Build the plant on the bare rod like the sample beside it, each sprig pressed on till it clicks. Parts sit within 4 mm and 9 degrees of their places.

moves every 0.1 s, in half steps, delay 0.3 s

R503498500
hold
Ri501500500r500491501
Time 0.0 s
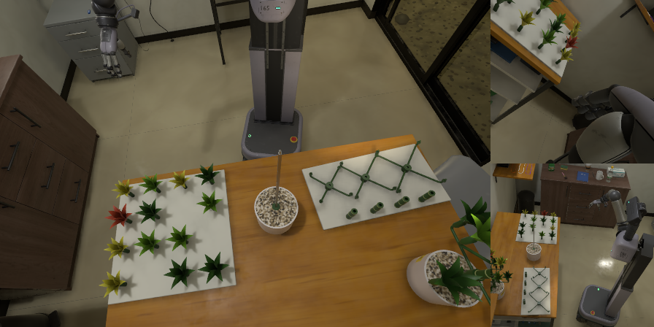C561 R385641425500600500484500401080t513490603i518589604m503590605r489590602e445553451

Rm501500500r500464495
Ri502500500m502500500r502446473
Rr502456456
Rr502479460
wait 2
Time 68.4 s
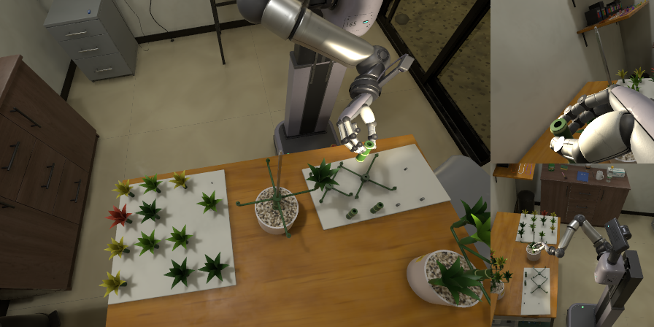C561 R552613318525536410404500473012t513526604i520551605m505551606r491535547e499577395

R396414490500526500500
R396416490500524500500
R400420489500524500500
R409426488498522501500
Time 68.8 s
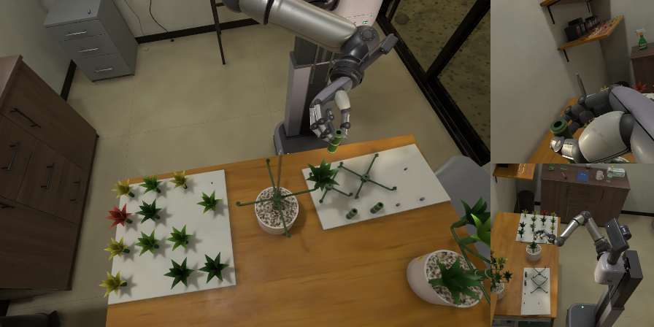C561 R532598316512536407401500487012t513526604i520551605m505551606r491535547e491576403

R426442487498518501500
R447460488500512503500
R471478492501508502500
R490490497500504500500
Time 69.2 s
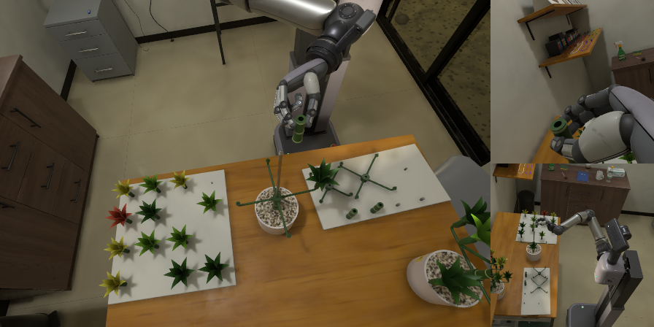C561 R514585314499536407400500501012t513526604i520551605m505551606r491535547e487575408

hold
hold
hold
hold
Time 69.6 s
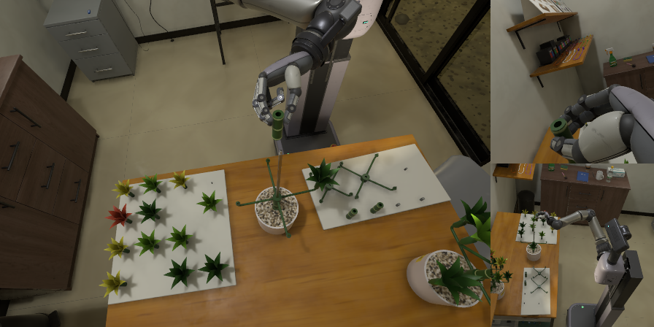C561 R509581312495536407400500506012t513526604i520551605m505551606r491535547e488575408

hold
hold
R506498501
hold
R504498502
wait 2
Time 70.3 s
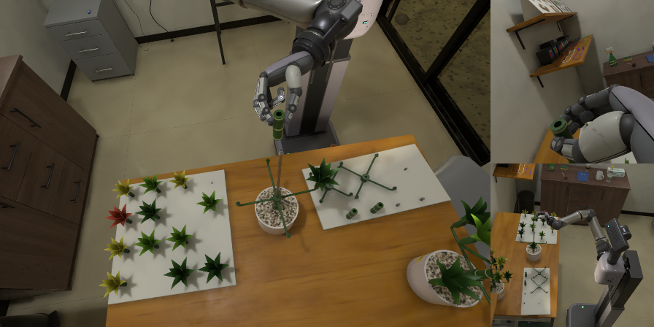C561 R509581312495536407400500506012t513526604i520551605m505551606r491535547e488575408

R505502493
R508504484
R510508477
R508508478
R508508484
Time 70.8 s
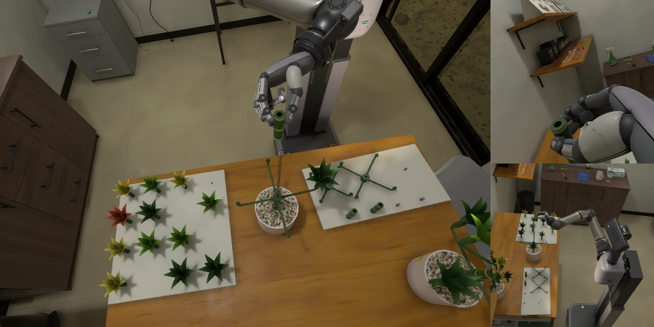C561 R509582311495536407400500506012t513526604i520551605m505551606r491535547e488574407

R505508491
R503508498
R503508500
R501510502
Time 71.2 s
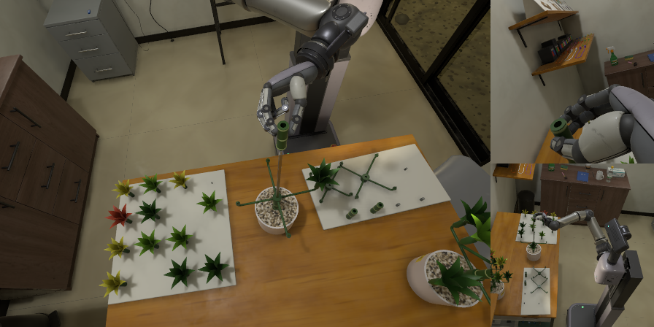C561 R510584308495536407400500506012t513526604i520551605m505551606r491535547e490574405

R501514502
R501516502
R504518502
R504518502
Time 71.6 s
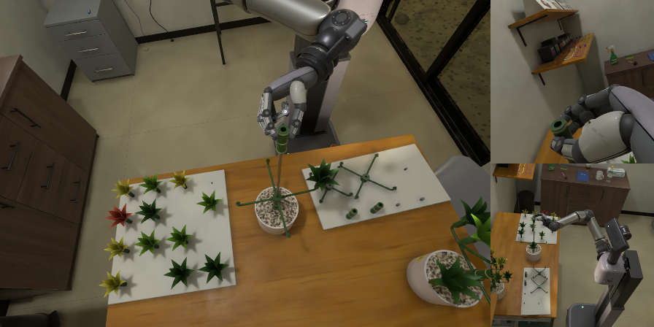C561 R510586307495536407400500506012t513526604i520551605m505551606r491535547e490575405

R504518502
hold
R501504502t499508498m500494497r500501500
hold
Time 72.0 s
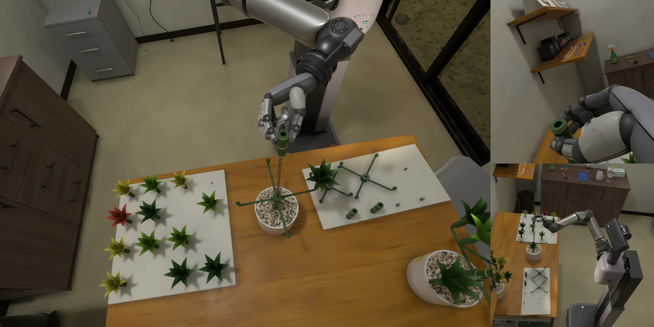C561 R511589307495536407400500506012t513526604i520551605m505551606r491535547e490576404

hold
hold
hold
hold
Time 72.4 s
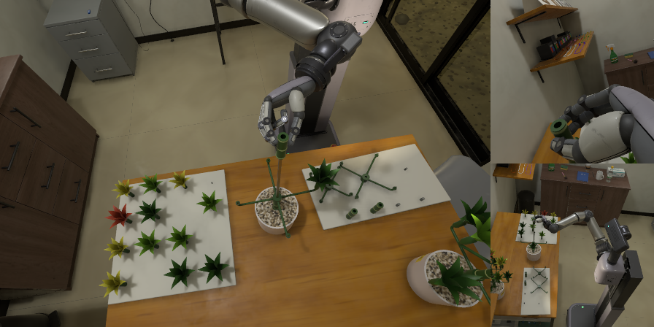C561 R510590307495536407400500506012t512526605i520551605m505551605r491536547e490576404

hold
R501514502
R500536503
R500564503
R501584502e490534490
R501602502
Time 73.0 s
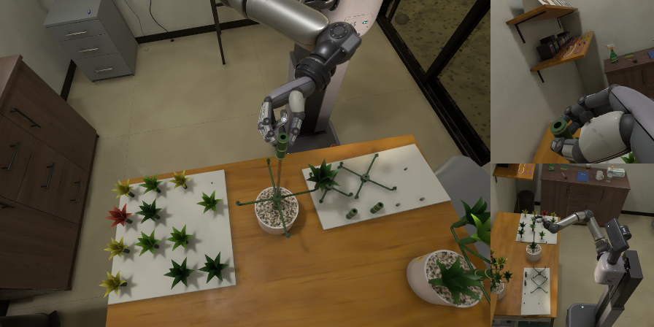C561 R510592307495536407400500506012t512526605i520551605m505551605r491536547e490577404

R502612503
R502614503
R502614503
R502614503
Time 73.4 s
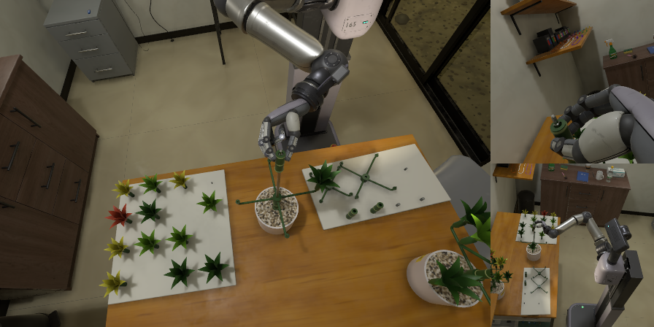C561 R510609307495536407400500506012t512526605i520551605m505551605r491536547e488582402

R502614503
R502604503
R502588503t501509498m500495498
R502566503
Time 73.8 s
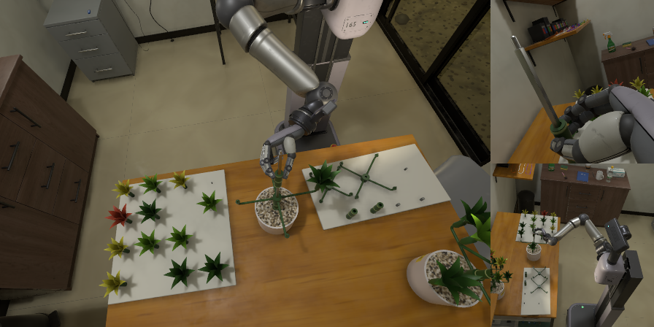C561 R510629307494536407400500506012t512526605i520551605m505551605r491536547e490588397

R502544503
R502524503
hold
hold
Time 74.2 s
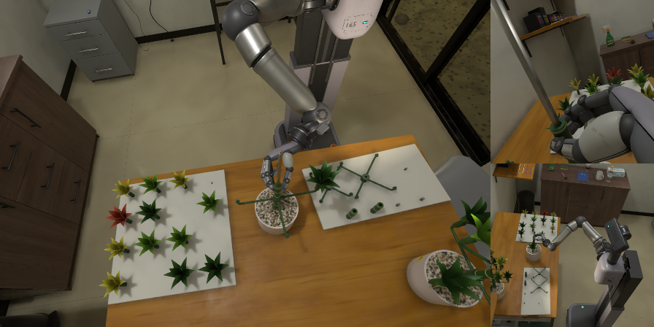C561 R510642307495536407400500506012t513526605i520551605m505551605r491536547e492592394

hold
Rt500507498i499497499m500496498
Rt500502500i500499500m500499500
Rt500499500i500501500m500501500
Rt500498500i500502500m500502500
Rt500497500i500503500m500503500
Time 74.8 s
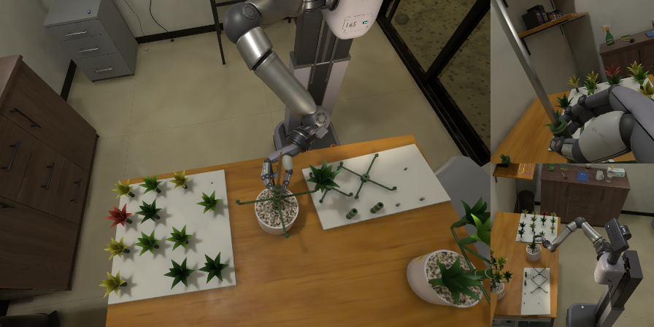C561 R510644307495536407400500506013t513526605i520551605m505551605r491536547e493593393

R501498502t500496500i500504500m500504500
Ri500504500m500505500r500499504
hold
Rr500499504
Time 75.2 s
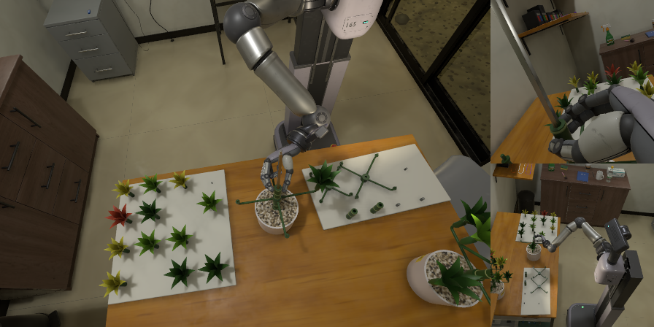C561 R510644308495536407400500506019t513523605i520555605m505554605r491536547e493593393

Ri500501500r500499504
R502496503t500498499i500503500m500503500r500499504
R504492518t500492499i500509500m500509500
R507486535m500508500r500499502
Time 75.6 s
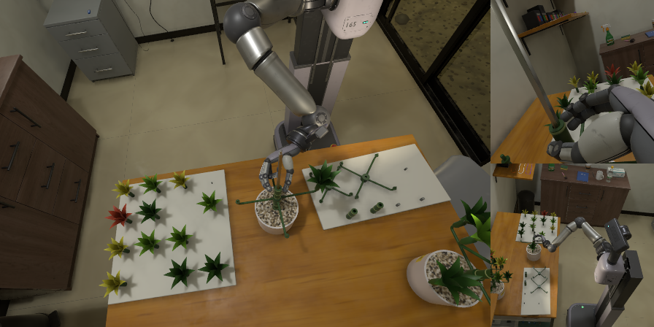C561 R510644308495536407400500506024t513521605i520557605m505558605r492535552e493593393

R522482554503498500500
R543482568506496501500t500497500
R567490579510494500500
R585502586514492499500e506496495
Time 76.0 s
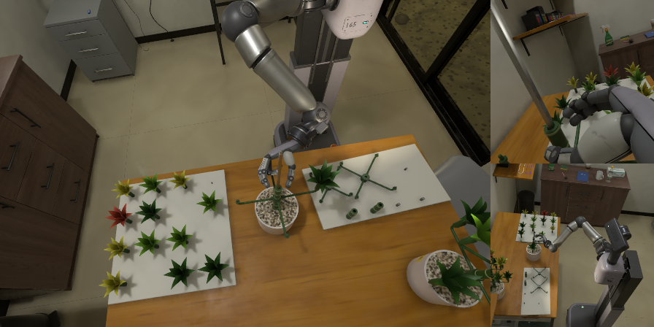C561 R511643312495537407400500505039t513514604i520566605m505566605r492534555e491592395

R597522581517490499500e521502478
R601542576520490500500
R601560563523490500500
R598572553526490500500
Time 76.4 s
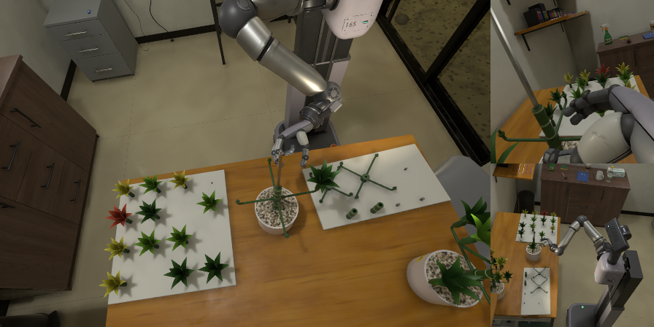C561 R524643327499544410400500501041t513512604i520566605m505566605r492534555e491591395

R589568539530490502500
R579558529532492502500
R573552522532492502500
R578554518530492502500
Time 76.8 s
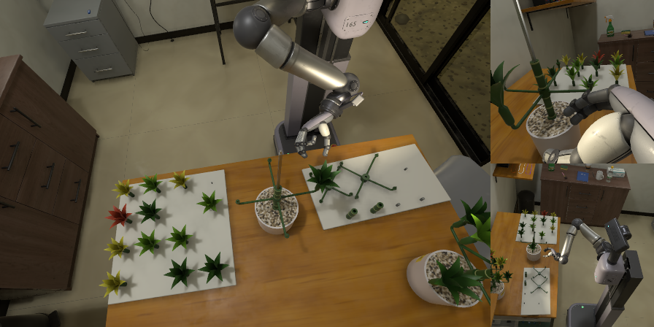C561 R541655337504556418400500495041t513512604i520566605m505566605r492534555e502594386

R590562518522490503500
R602570519517490502500
R610574520513488500500
R610574520510488500500
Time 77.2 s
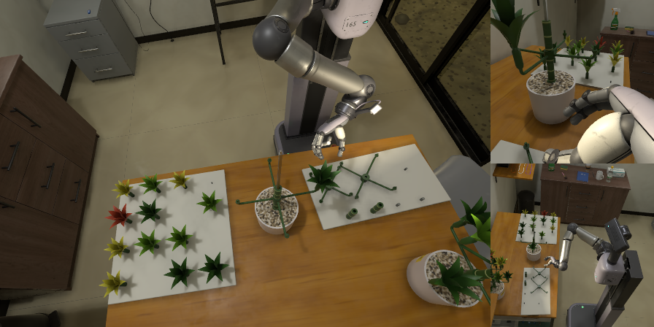C561 R555665340507570429400500490041t513512604i520566605m505566605r492534555e514598380

R606572518508488501500e594562487
R596566516506490501500e588560495
R576556509506492501500e567550501
R554540504
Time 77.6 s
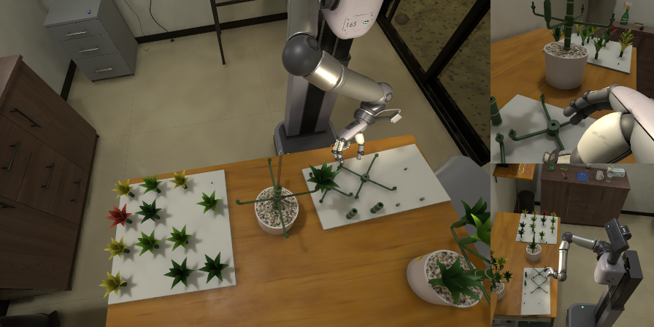C561 R574679344511575435401500483041t513512604i520566605m505566605r492534555e532607375

R528522501
R511510501500498500500
hold
hold
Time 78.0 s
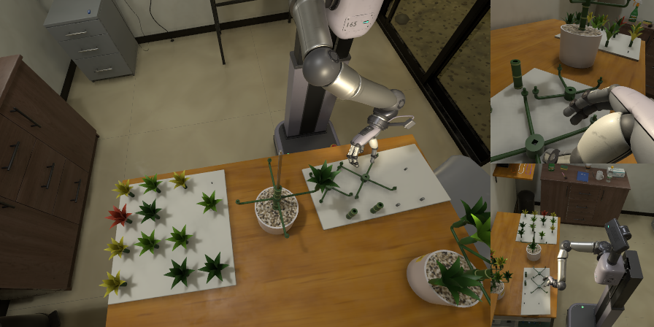C561 R585687345513577437402500480041t513512604i520566605m505566605r492534555e542614376

hold
hold
hold
hold
R500500500
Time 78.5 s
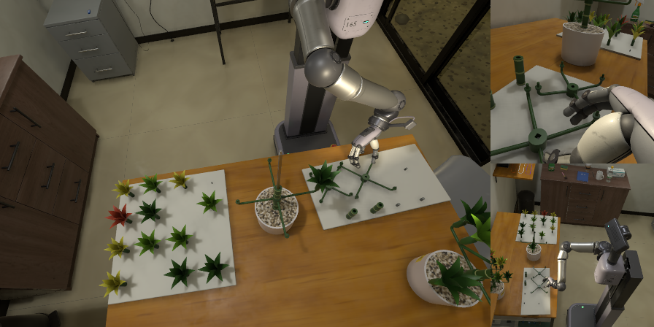C561 R585687344513577437402500479041t513512604i520566605m505566605r492534555e542615376

hold
hold
R498498501
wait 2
R504514489
R507530477
R510540467
R508540465
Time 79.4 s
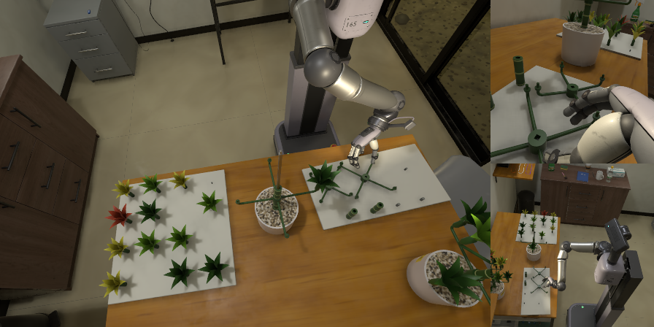C561 R585687344513577437402500479041t513512604i520566605m505566605r492534555e542615376

R508534471
R504526479
R504514489
R502506496
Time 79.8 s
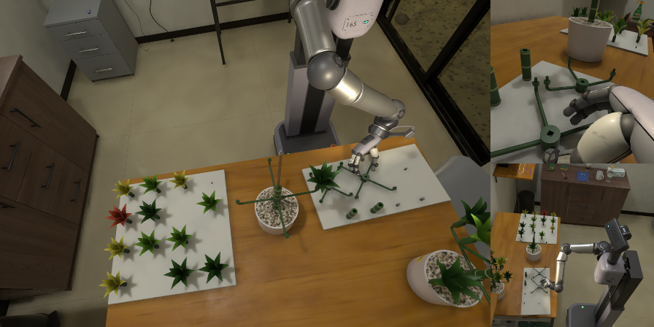C561 R586694339513577437402500480041t513512604i520566605m505566605r492534555e545619377

hold
Rt500505500i500496500m500495500
Rt500506500i500495500
Ri500495500m500495500
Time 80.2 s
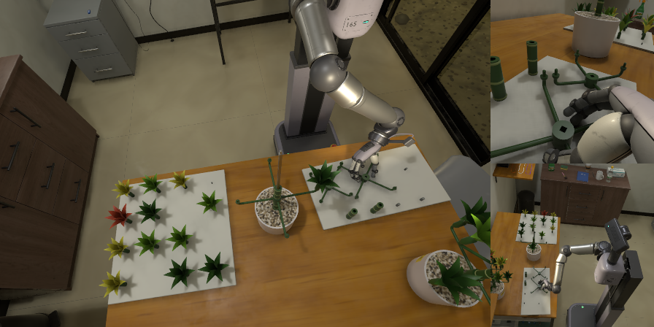C561 R587697336513577437402500479041t513512604i520566605m505566605r492534555e546621377

Rt500504500i500495500m500494500
Rt500504500i500495500m500494500
Ri500495500m500494500
Rt500503500i500495500m500494500
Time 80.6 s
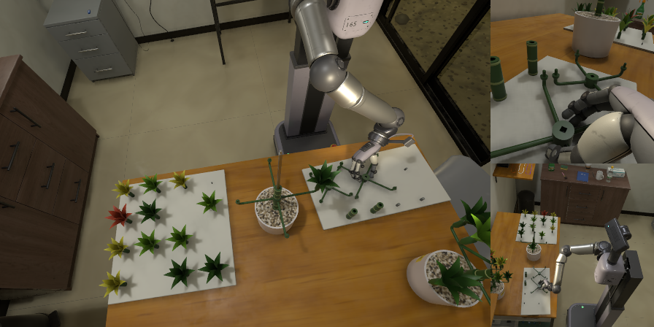C561 R586697336513577437402500479032t513517604i520561605m506562606r492534555e546621377

Rt500504500i500495500m500494500
Ri500495500m500494499
Rt500499500i500495500m500498499
Rt500502500i500499500m499497499
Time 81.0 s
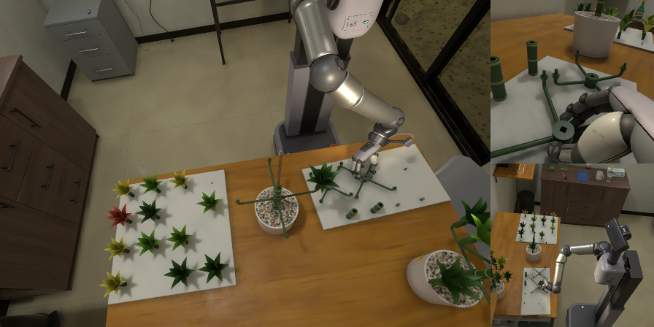C561 R586697336513577437402500479022t513521604i520555605m506556606r492534555e546621377

Rt500507498i499498499m499496498r500500499
Rt501512497i499496498m499494498r500500497
Rt501512497i499495498m500493497
R501496502i499494498m500492497
R501482502r500500498
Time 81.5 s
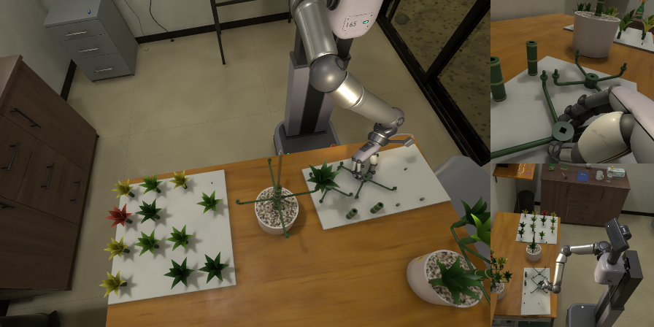C561 R586697336513577437402500479019t513522604i520553606m505554606r492534555e546620377

R501464502t500509498i499495499m500494498r500500498
R501450502t500507498i499496499r500500498
R502448503r500500498
R501462502t500508498r500500498
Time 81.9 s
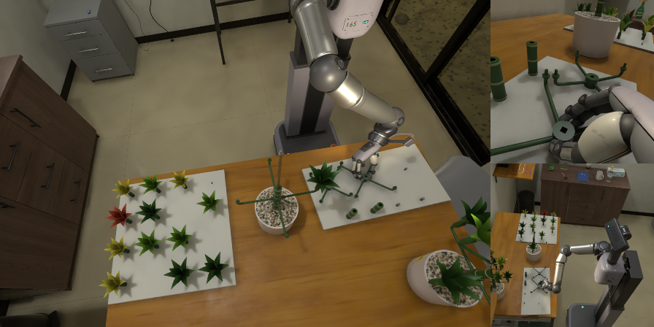C561 R586696336513577437402500479018t513523604i520553605m506554605r492534552e546620377

Ri500497499m499495499r500501498
hold
hold
R497478502
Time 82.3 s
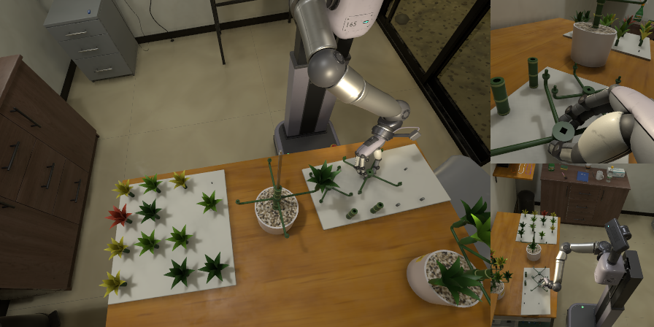C561 R587688336513577437402500479018t513522604i520552605m506553605r492534549e544614376

R492456503500498500500r500501499
R481426505
R469406506500496500500
R459390507500494500500e433428502
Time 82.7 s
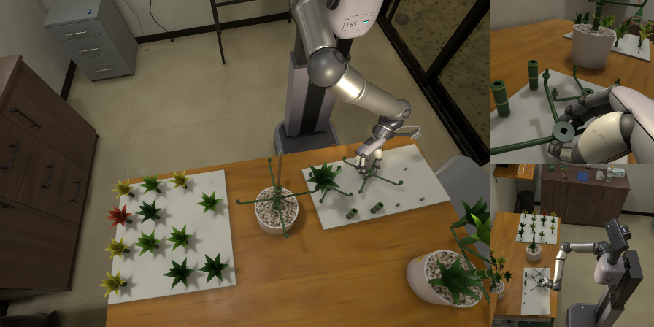C561 R586686337513577437402500479018t513522604i520552605m505553606r492535548e542612375

R452382507500494500500e421426509
R448380508501494502500t500510498i499496499m500495498r500501500
R446380509501496502500t500512498m500494498
R445382510501496502500t500512497i499495499m500494497
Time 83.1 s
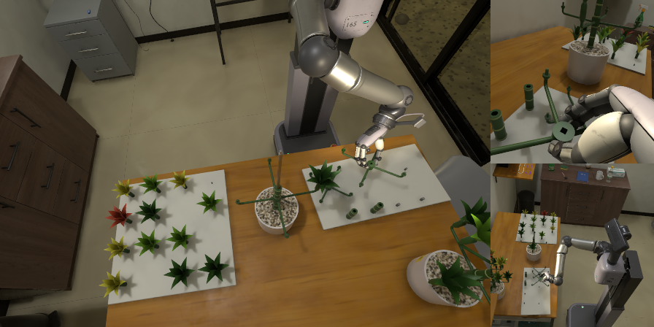C561 R582672337515577438403500477018t513522604i520552605m505553606r492536547e535603375

R442382510501496502500
R438384508t500510498i499496499r500500499e426424551
R437386507501500502500t500508498i500497499m500495498e428430557
R432388505503502500500
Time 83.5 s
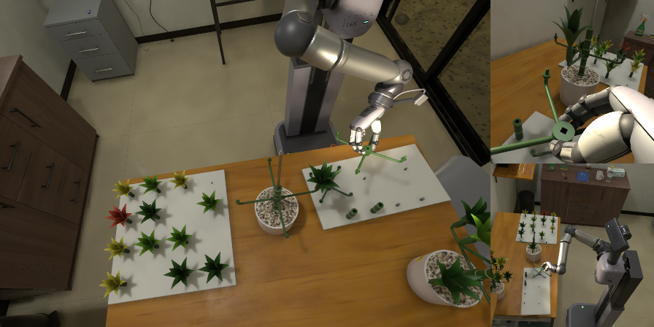C561 R571649339517577439404500474018t513523604i520552605m505553606r492536547e517587381

R428392503504504502500
R423394499504504502500r500500501
R421396496502506503500
R418398496501508502500
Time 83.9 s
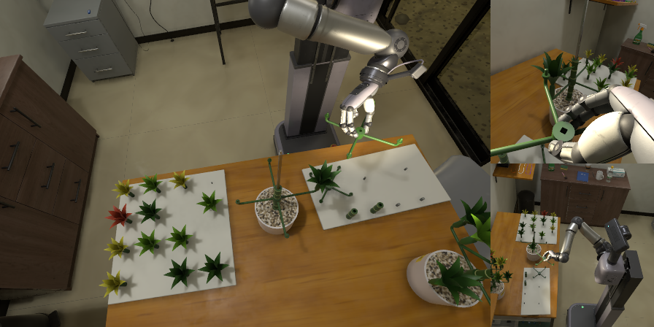C561 R559629339517578440404500473018t513522604i520552605m505553606r492536546e504577391

R418402493501508502500
R416404487501508502500
R413408480501508502500
R410416466501508502500
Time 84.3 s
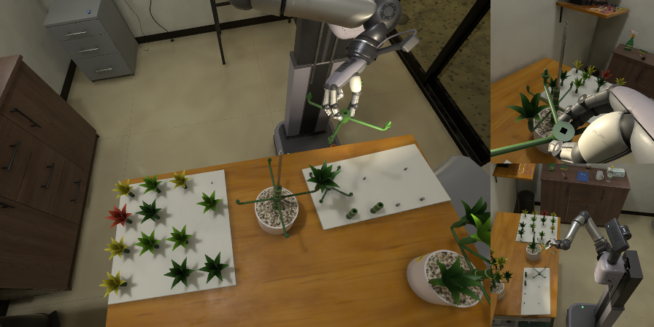C561 R545611339514579441403499477018t513522604i520552605m505553606r492536547e493574402

R409426452501508502500
R411442432501508502500
R416458419501508502500e504506489
R425478411498508501500t501510497i499496498
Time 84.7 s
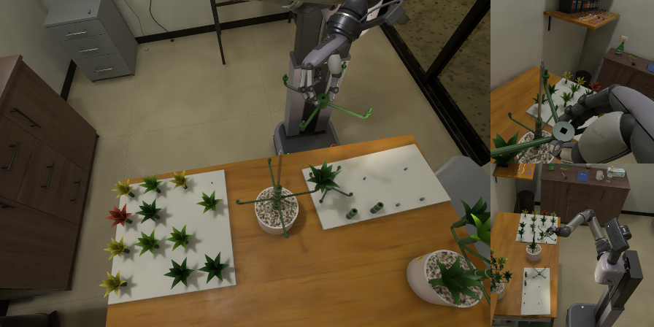C561 R529596334511580441402499481018t513522604i520552605m505553606r492536547e487574408

R436492413498506501500t501512497m500494498
R456500428498506501500i499495499r500500499
R474504447i499495499
R489504470
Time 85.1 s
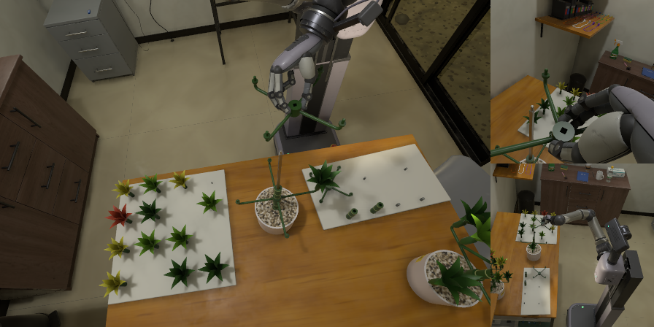C561 R514589320508581442401499486018t513522604i520552605m505553606r492536547e489575406

Rt501508498i499496499m500495498
R502500499
hold
Rt500508498r500500501
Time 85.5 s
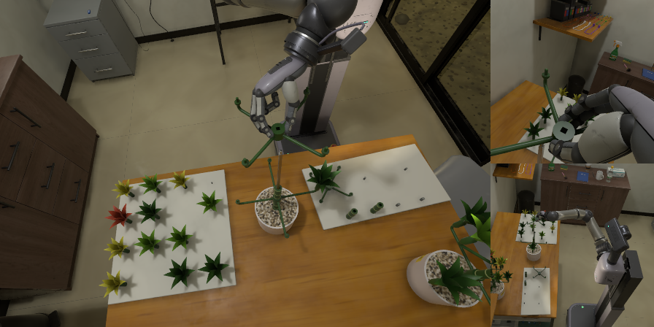C561 R508590312506581441401499488018t513523604i520552605m506554606r492536547e491575403

hold
hold
R504498502
R505498503
hold
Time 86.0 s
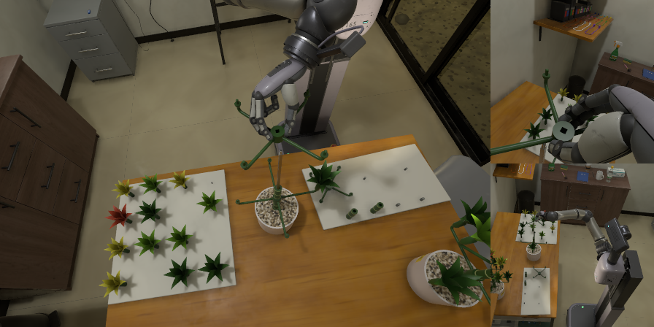C561 R508590311506581441401499488018t513522604i520552605m506554606r492536547e492575403

hold
hold
R505500493
R508504484500498500500
R510506480
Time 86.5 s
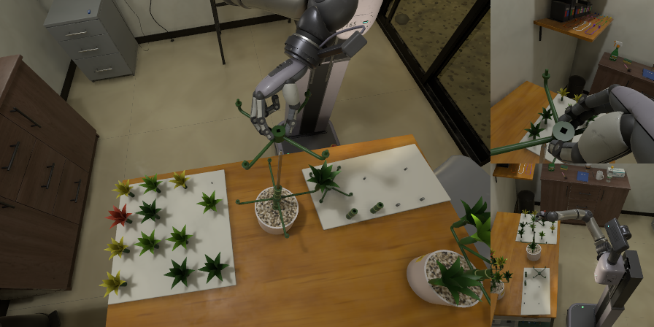C561 R509590311506581441401499488018t513522604i520552605m506554606r492536547e492575403

R508508481501498502500
R506506485
R505506491
R505506496
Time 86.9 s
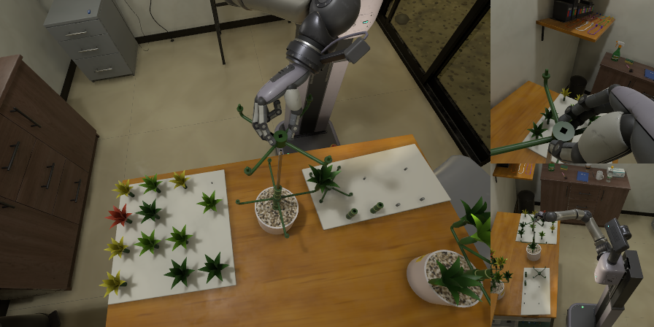C561 R510591308507581441401499487018t513522604i520552605m506554606r492536547e494574401

R503510500
R502512503
R501514502
R501516502
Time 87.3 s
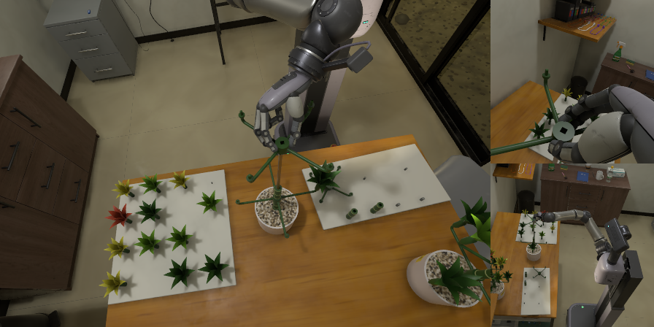C561 R510592307507581441401498486018t513522604i520552605m506554606r492536547e494575400

R501516502
hold
R504504502
hold
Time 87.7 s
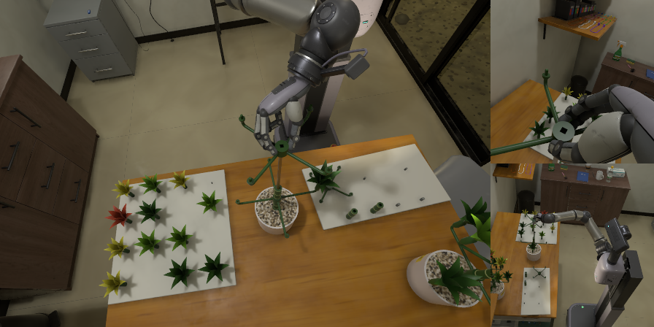C561 R510596307507581442401498486018t513522604i520552605m506554606r492536547e494576400

hold
R502512503
R502528503
R502548503
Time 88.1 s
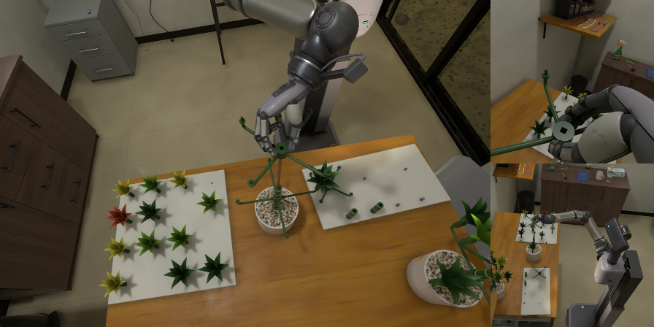C561 R510596307507581441401498486018t513522604i520552605m506554606r492536547e493576400

R503562500
R503582500
R504598502
R502610503
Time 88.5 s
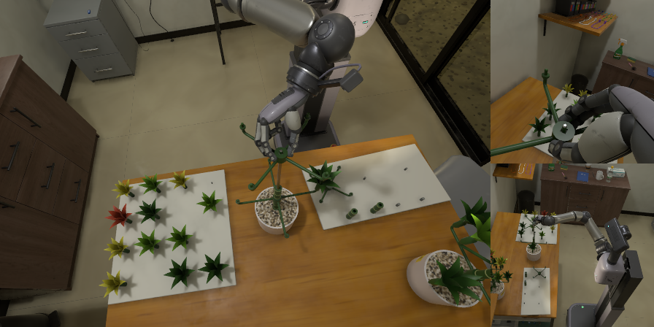C561 R510603307507581442401498486018t513522604i520553605m506554606r492536547e492578400

R502612503
R504604502
R504590502
R502568503
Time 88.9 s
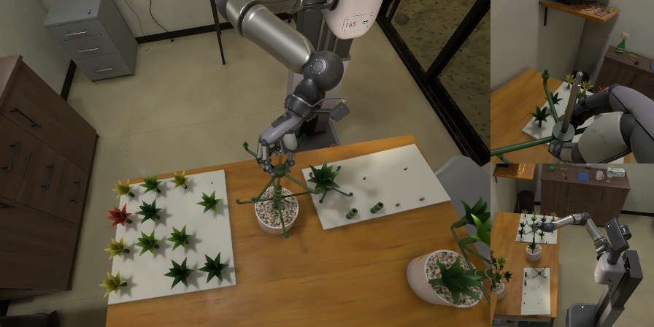C561 R510622307507581441401498486018t513522604i520553605m506554606r492536547e490584399

R502548503e496524495
R502524503e498516497
hold
hold
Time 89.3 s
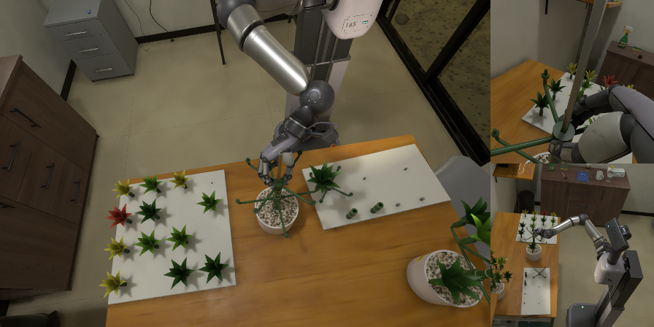C561 R510636307507581441401498486018t513522604i520553605m506554606r492536547e490588398

hold
Rt500506499i500497499m499497499
Rt500502500i500499500m500499500
Rt500499500i500501500m500501500
Rt500498500i500502500m501502500
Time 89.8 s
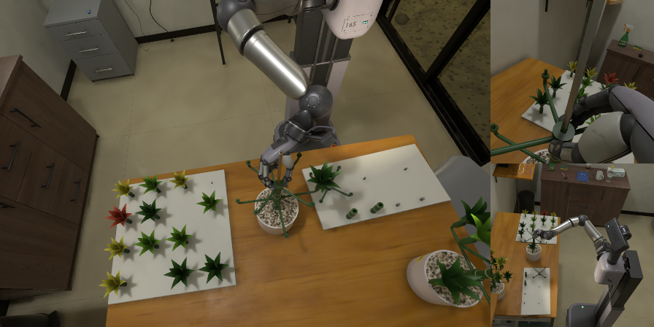C561 R510637307507581442401498486018t513522604i520553605m506554606r492536547e490589397

Rt500497500i500503500m500503500
Rt500496500i500504500m500504500
Ri500506500m500506500r500498503
Rt500498500m500504499r500499504
